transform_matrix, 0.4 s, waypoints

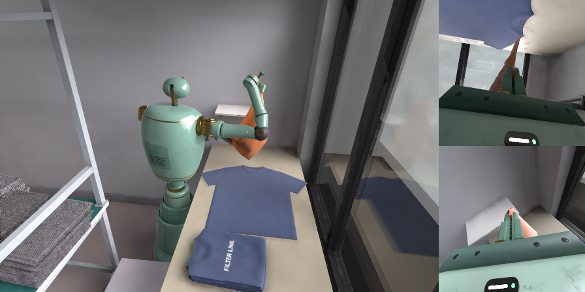R 381 -434 1415, 89 2 -45, -4 -99 -13, 3. L 335 -243 1033, 24 -81 -53, 96 26 5, 3. Base. Camera -1192 -948 1877, 79 40 -47, 46 -89 1
right matrix: 0.446 -0.043 0.894 0.381 -0.137 -0.990 0.021 -0.434 0.884 -0.132 -0.448 1.415; gripper: 0.003
left matrix: -0.100 0.964 0.245 0.335 0.526 0.260 -0.810 -0.243 -0.845 0.047 -0.533 1.033; gripper: 0.003
base: 0.000 0.000 0.000

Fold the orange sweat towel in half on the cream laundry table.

right matrix: 0.526 -0.234 0.817 0.402 -0.369 -0.929 -0.029 -0.475 0.766 -0.286 -0.575 1.377; gripper: 0.000
left matrix: -0.124 0.950 0.286 0.339 0.644 0.296 -0.705 -0.215 -0.755 0.097 -0.649 1.052; gripper: 0.000
